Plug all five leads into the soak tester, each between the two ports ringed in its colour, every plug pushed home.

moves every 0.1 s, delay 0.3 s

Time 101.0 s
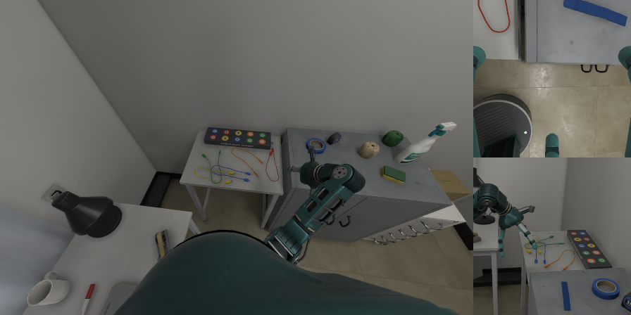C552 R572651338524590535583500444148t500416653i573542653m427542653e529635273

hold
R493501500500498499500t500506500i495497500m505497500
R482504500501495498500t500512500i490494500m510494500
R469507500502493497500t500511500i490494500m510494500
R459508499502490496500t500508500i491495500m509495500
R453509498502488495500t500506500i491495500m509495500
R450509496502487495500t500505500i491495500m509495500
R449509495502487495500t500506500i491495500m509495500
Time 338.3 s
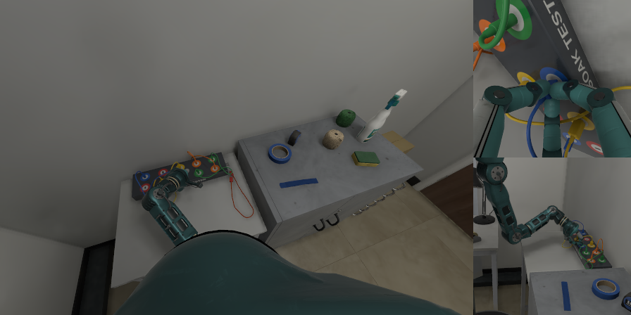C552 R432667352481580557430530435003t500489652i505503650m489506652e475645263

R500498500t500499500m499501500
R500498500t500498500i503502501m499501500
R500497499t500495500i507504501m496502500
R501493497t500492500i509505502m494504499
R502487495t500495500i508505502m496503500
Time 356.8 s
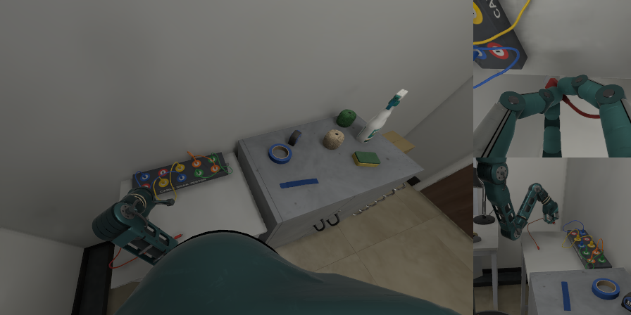C552 R408647307455588517462499408007t500504648i514508652m486508652e468643258

Rt500509494i479489487m522489486
Ri479489487m522489486
Ri479489487m522489486
Ri479489487m522489486
R500500501i479489487m522489486
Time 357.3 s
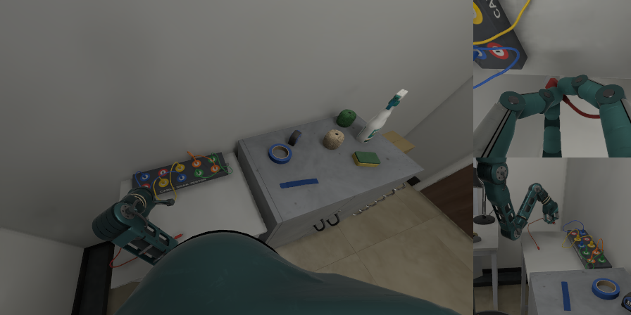C552 R408647307455588517462499408007t500504648i514508652m486508652e468643258

R498497510498502500500i478489487m522489486
R496494523496505500500i478489487m522489486
R494492536493507500500i478490487m522489486
R494491544491509501500i478490486m522490486
R495491548489512502500i478490486m522490486
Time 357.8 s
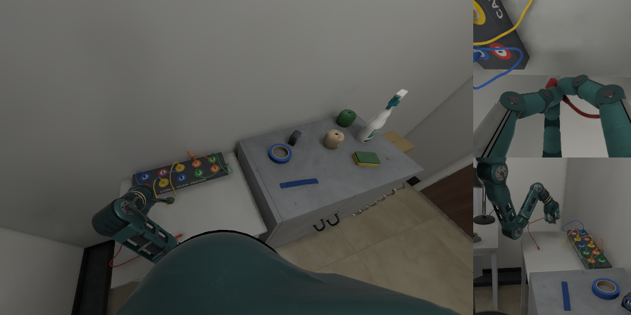C552 R407646314456588516457495410007t500504648i514508652m486508652e465642262

R496494548487513502500i478490486m522490486
R498497544487513501500t500508494i478490486m522490486
R500500539487514501500i478490487m522490487
R501502535488514502500i478490487m522490487
R502504532488513502500i478490487m522490487
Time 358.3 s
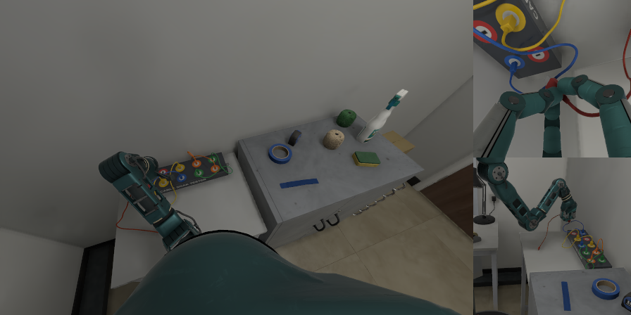C552 R405643338456590505439474425007t500504648i514508652m486508652e456630282

R502505530487513501500i478490487m522490487
R502506528487514501500i478490487m522490487
R503509525487514501500t500508495i478490487m522490486
R504512522487513501500i478490487m522490486
R505521518488512501500i478490487m522490487
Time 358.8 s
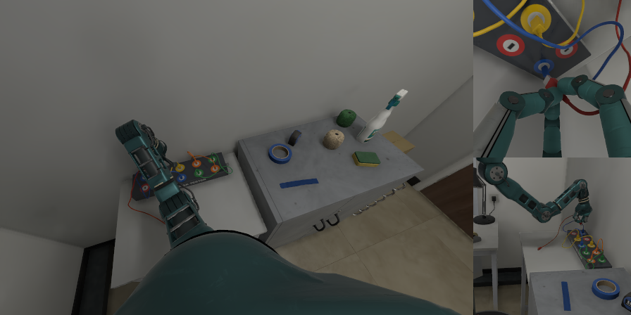C552 R406645353454589496425459448007t500504648i514508652m486508652e454617298

R504530515490511501500i478490486m522490486
R503530510492509501500i478490486m522490486
R503523506495506501500i478490486m522490486
R502513502498503500500i478490486m522490486
R501504500499501500500i478490486m522490486
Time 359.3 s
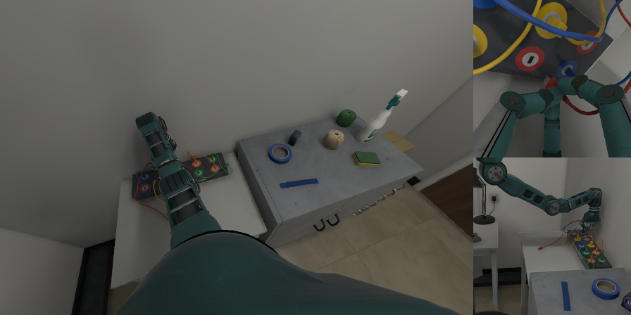C552 R408657362450586488418448475007t500504648i514508652m486508652e456606308

Ri478490487m523490486
R500500500i478490487m523490486
Ri478490487m523490486
Ri478490487m523490486
Ri478490487m523490486
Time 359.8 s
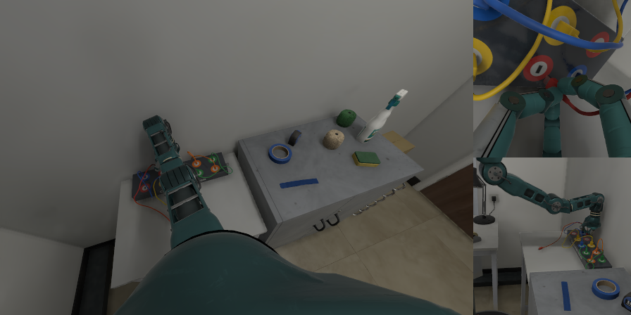C552 R409660362449585487418448478007t500504648i514508652m486508652e456605309

Ri478490487m523490486
Ri478490487m523490486
Ri478490487m523490486
Ri478490487m523490486
Ri478490487m523490486
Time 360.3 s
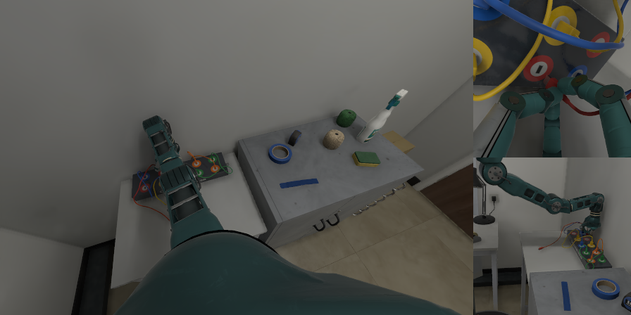C552 R408660362449585487418448478007t500504648i514508652m486508652e456605309

Ri478490486m523491486
Ri478490486m523491486
Ri478490487m523491486
Ri478490487m523491486
Ri478490486m523491486
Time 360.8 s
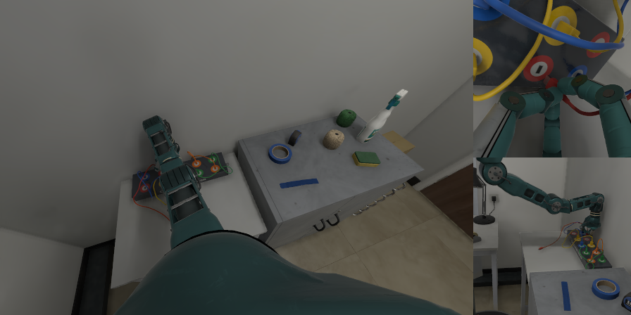C552 R409660362449585487418448478007t500504648i514508652m486508652e456605309

Ri478490486m523491486
Ri477491486m523491486
Ri477491486m523491486
Ri477491486m523491486
Ri477491486m523491486
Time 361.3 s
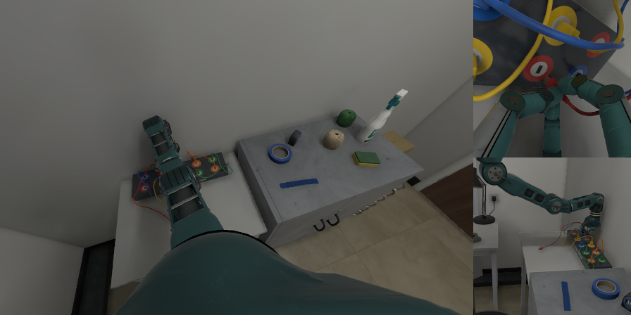C552 R409660362449585487418448478007t500504648i514508652m486508652e456605309

Ri477491486m523491486
Ri477491486m523491486
Ri477491486m523491486
Ri477491486m523491486
Ri477491486m523491486
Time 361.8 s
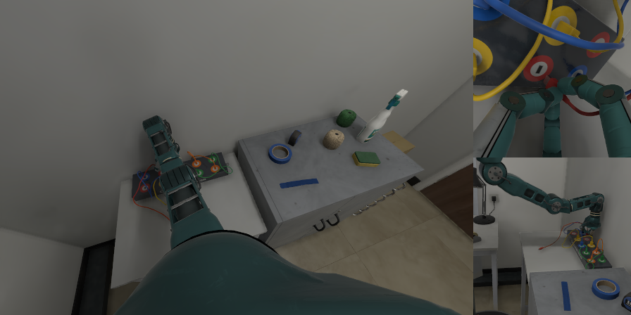C552 R409660362449585487418448478007t500504648i514508652m486508652e456605309

Ri477491486m523491486
Ri477491486m523491486
Ri477491486m523491486
R500501500t500507495i477491486m523491486
R499506500i477491486m523491486
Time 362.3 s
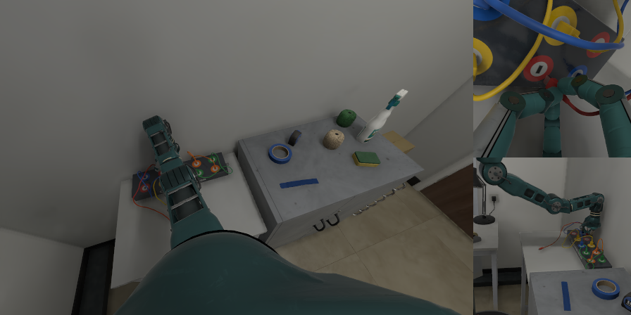C552 R409660362449585487418448478007t500504648i514508652m486508652e456605309

R498510500501500500500i477491486m523491486
R499510500i477491486m523491486
R501508500501501499500i477491486m524491486
R502506501t500509494i479488487m521488486
R501505500500500500500
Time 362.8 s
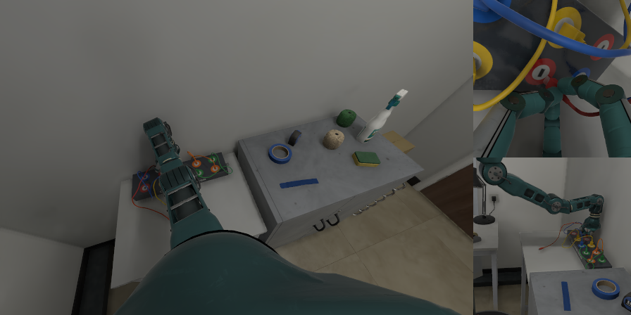C552 R408664362449585488418448478007t500504648i514508652m486508652e456605308

R501504501
R501504501
hold
hold
hold
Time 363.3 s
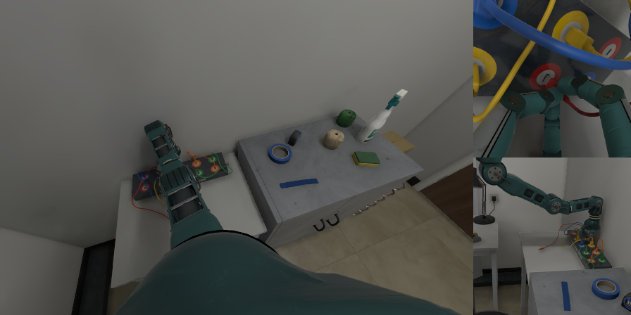C552 R408665363450586489417449478008t500505648i514508652m486508652e456605309

hold
Rt500507495i481489488m519489488
Rt500504498i484491491m516491491
Rt500505497i483490490m517490490
Rt500506496i482490489m518489489
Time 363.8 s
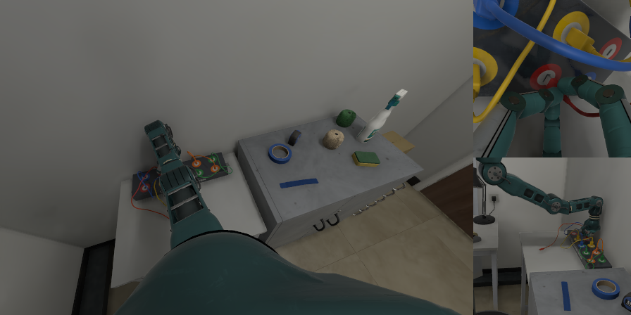C552 R409665363450586489417449478008t500505648i514508652m486508652e456605309

Rt500507495i481489488m520489488
Rt500508495i480488488m521488487
Ri479488487
hold
Rt500506497i483490490m518490490
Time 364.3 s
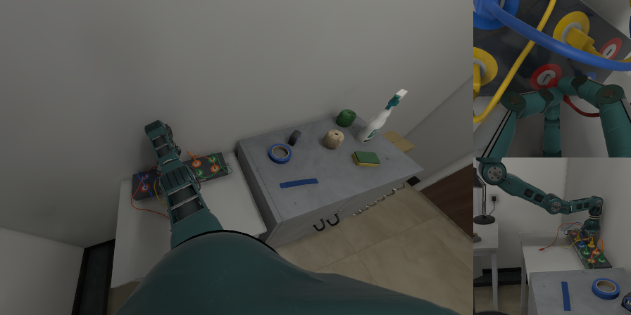C552 R409665363450586489417448478008t500505648i514508652m486508652e456605309

Rt500502499i488493494m512493493
Rt500498502i493496497m507496497
hold
hold
Rt500501499i490494495m510494495
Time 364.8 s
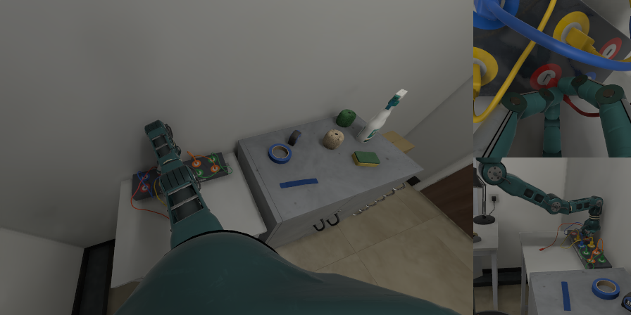C552 R409665363450586489417448478008t500505649i514508652m486508652e456605309

Rt500499500i491495496m509495496
R500503500t500501500m510494496
R500501500t500501500i489494495m511494495
R500500499t500502499i488493494m512493494
R500501499t500503498i487493494m513493493
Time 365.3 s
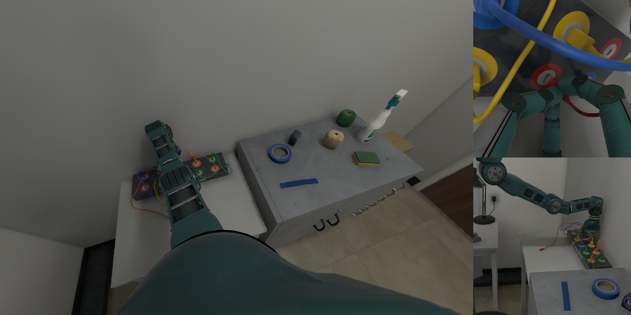C552 R409665363450586489417448478008t500504649i514508653m486508653e456605309

R500502499t500504498i486492493m514492492
R500503499t500504497i485491492m515491491
R500504499t500505497i484491491m516491491
Rt500506496i483490490m517490490
hold
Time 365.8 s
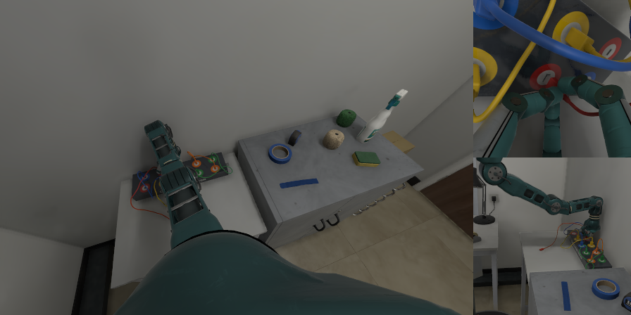C552 R409665363450586489417448478008t500505649i514508653m486508653e456606308

Rt500502499i488493494m512493494
Rt500499501i492495496m509495496
hold
hold
R501503499t500501500i490494496m510494495
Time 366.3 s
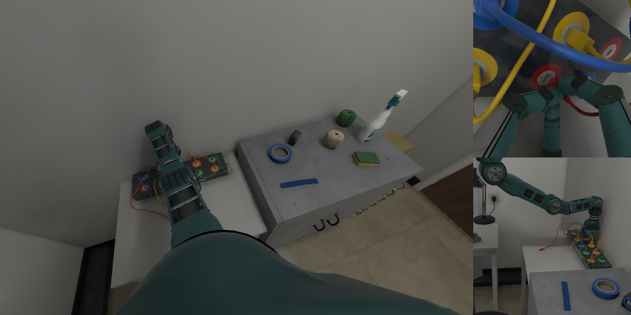C552 R409665363450586489417448478008t500505649i514508653m486508653e456606308

R501502499t500502499i489494495m512493494
R501502499i488493494
R501502500t500503498i487492493m514492493
R502503500t500504497i486492492m515491492
R501504500t500505497i485491491m516491491
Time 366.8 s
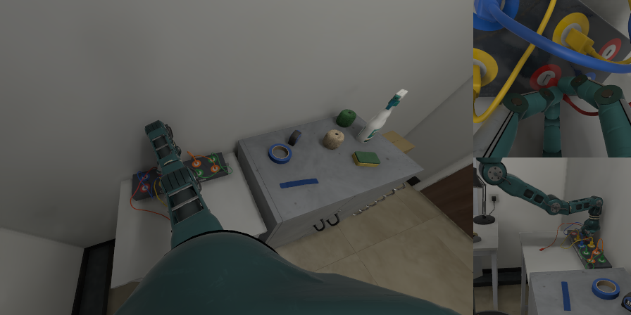C552 R409665363450586489417448478008t500505649i514508653m486508653e456606308

Rt500505497i484491491m517490491
Rt500506496i483490490m518490489
Rt500503498i487492493m514492492
Rt500499500i492495496m509495495
Rm509495496
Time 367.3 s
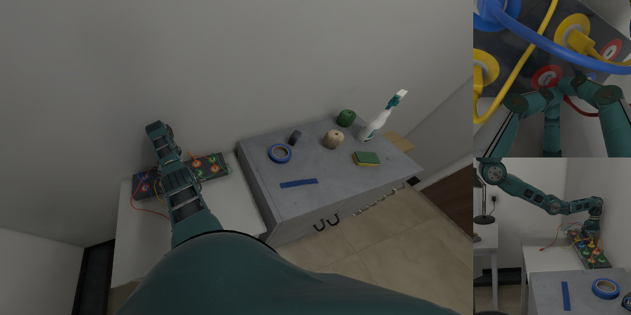C552 R409665363450586489417448478008t500505649i513508653m487508653e456606308

R501503499
R502502500t500501500i490494495m511494495
R503501500t500502499i488493494m512493494
R503501500t500503499i487493494m513492493
R502500500t500504498i486492493m514492492
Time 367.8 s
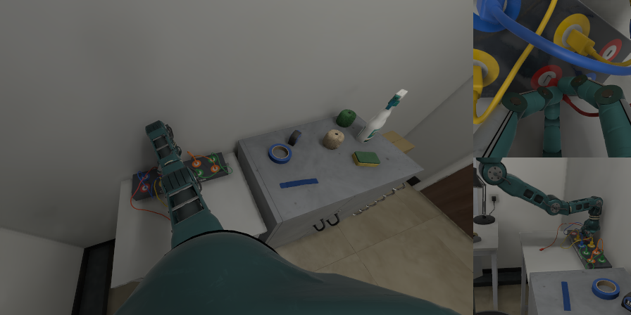C552 R409665363450586489417448478008t500504649i514508653m486508653e457607308

Ri485492492m515491492
Rt500505497i484491491m516491491
Rt500505496i483490490m517490490
Rt500506495m518489489
Rt500507496i482489489m519489489
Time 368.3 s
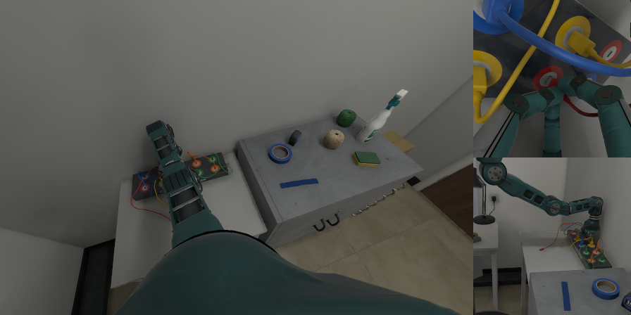C552 R410665362450586488417448478008t500506649i513508653m486508653e457607308

Rt500507495i481489488m520488488
R501500501t500506496m519489489
Rt500502499i487492493m514492493
R502501500t500498501i492495496m509495496
R502503500t500499500i491495495m509495495
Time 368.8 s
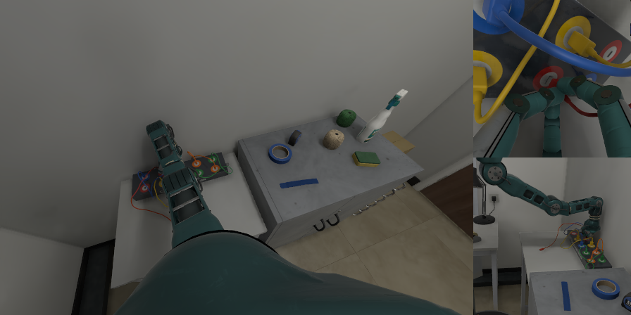C552 R410665363450586488417449478008t500507649i513507653m487508653e457607308

R501504500t500501500i490494495m511494495
R500505500t500502499i489494494m512493494
Rt500503499i488493494m513493493
Rt500503498i487492493m514492492
Rt500504497i486492492m515491491
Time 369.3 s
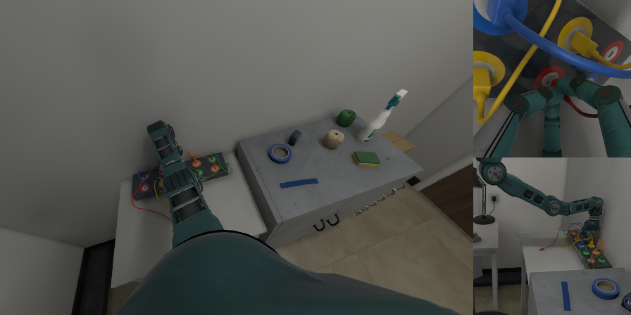C552 R410666363450586489417448478007t500506649i512507653m487507653e457607308

Rt500504497i485491491m516491490
Rt500505497i484491491m517490490
R500502499t500505496i483490490m518490489
R500501499499502501500t500506496i482489489m519489488
R501502499499505502500t500507495i481489488m520488487
R501502498499507503500t500508495i480488487m521488486
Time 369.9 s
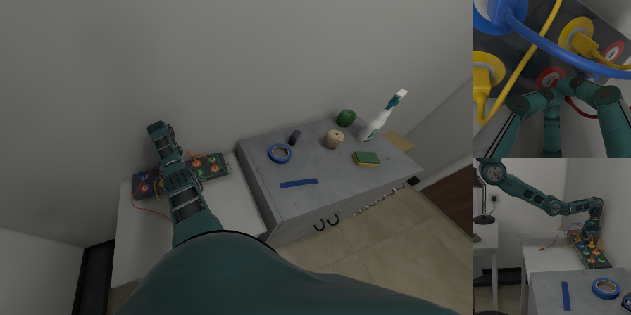C552 R411666363450586489417448478007t500507648i512507652m488507653e457607308

R502502497500509503500t500508494i479488486m522487485
R502502498500508503500t500509494i478487486
R501502498499505502500
hold
hold
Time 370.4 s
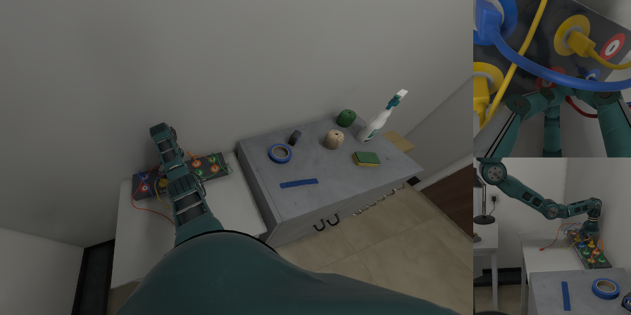C552 R411666362445583495418445488007t500508648i512507652m488507653e460613305

Rm523487485
hold
R500502500
hold
R500503500
R500504500
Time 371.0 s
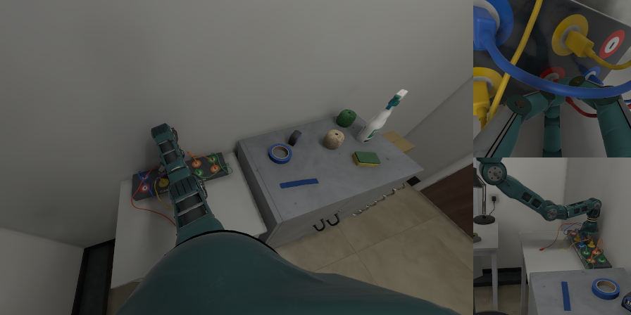C552 R411666362444583496418444490007t500508648i512507652m488507653e460613305

R500505500
hold
Rt500504496
Rt500498501
hold
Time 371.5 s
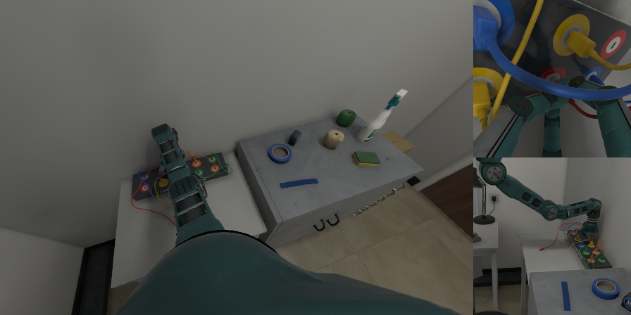C552 R411667362444583496418444490005t500516642i507504650m493504650e460613305

hold
R500501500
hold
R500500500
R500500500500499500500t500493504i488493491m512493491
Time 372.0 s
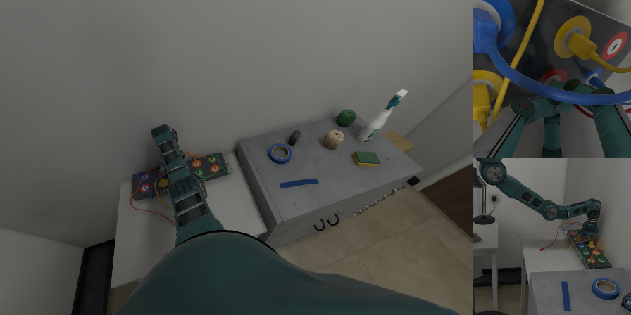C552 R411667362444583496418444490004t500517641i506503650m494503650e460613305

R500500500500498499500t500480509i500500498m500500498
R500499501500496498500t500467511i511506502m489506502
R500497501500493498500t500464512i513508503m487508503
R500497501501490497500t500458515
R501497501501490497500t500474504
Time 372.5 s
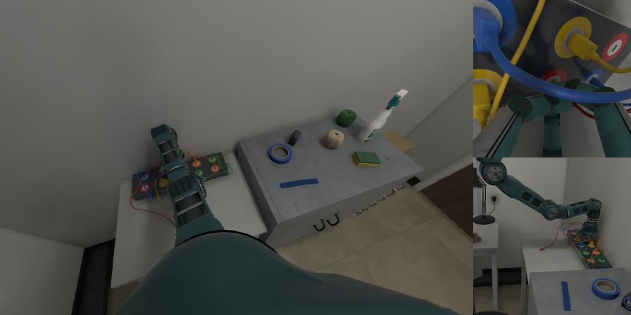C552 R411667362446584494417446488004t500513639i508505650m492505650e459611306

R502498503500493497500t500483500
R503500504500497499500t500490499
Rt500495499
R505502505t500497500
Rt500498501
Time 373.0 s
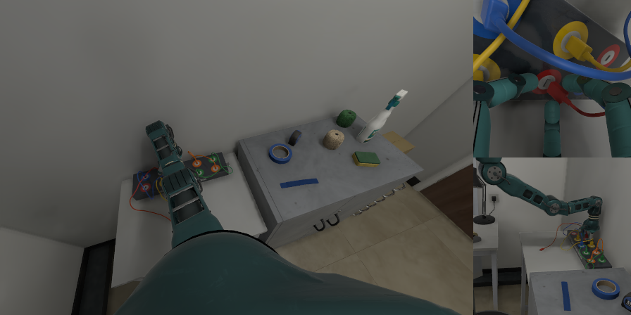C552 R411665362452587488417450476032t500472651i519511652m481511653e457607308

Rt500498502
R503501504t500499502
hold
Rt500499502
R500501502501499499500t500499502
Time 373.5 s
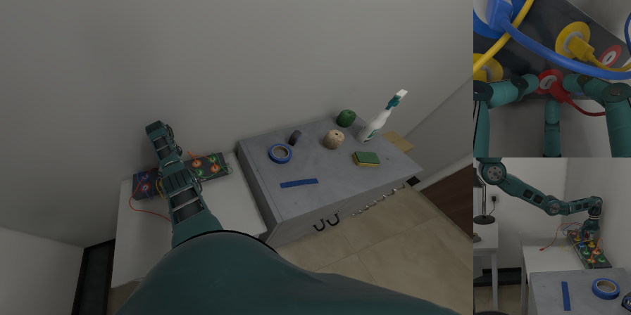C552 R411665362452587488416450476030t500475651i519511652m481511653e457607308

R497501501503498495500t500499501
R493500500505497492500t500500501
R490498499506497491500t500501500
R489498498507497490500
R490500497506497489500t500502500
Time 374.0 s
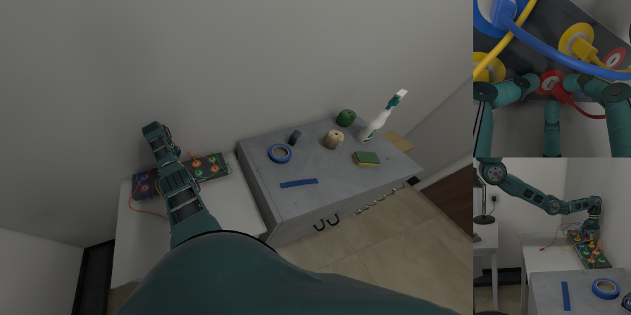C552 R410666362458590490414457473030t500475653i519511652m481511653e454606306

R491500497505498490500
R492500498505498492500t500501500
R495500499504499495500
hold
hold
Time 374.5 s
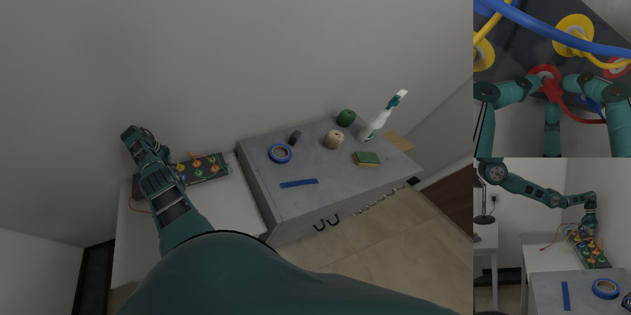C552 R405666361475597499409476466028t500477653i519511652m481511653e445600304

hold
Rt500506500i496497500m505497500
hold
Rt500506500i496497500m505497500
R501500500t500506500i495497500m505497500
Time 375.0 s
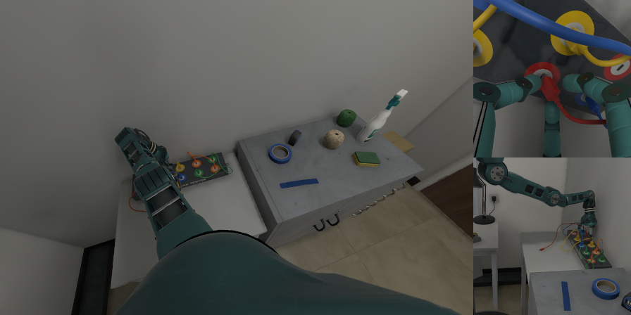C552 R405666361477597500409478465026t500479653i519511653m482511653e444599304

Rt500506500i495497500m505497500
Rt500502499i498499499m502499499
Rt500507496i491495495m509495495
Rt500513493i484491490m516491490
Rt500516491i480489487m519489487
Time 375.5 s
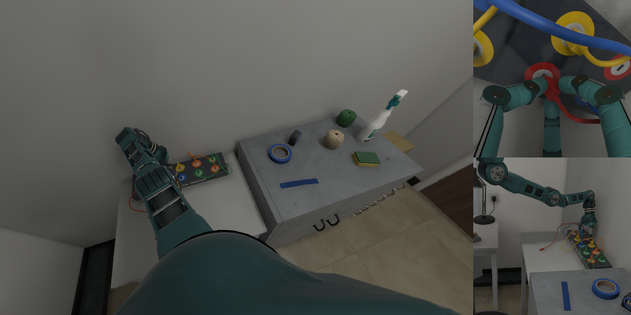C552 R405666361477597500409478465015t500485654i515509654m486508654e444600304

Ri481489488
Rt500513493i485491491m515491491
Rt500514492i483490490m516491490
Rt500511495i488493494m512493494
Rt500512494i486492492m514492492
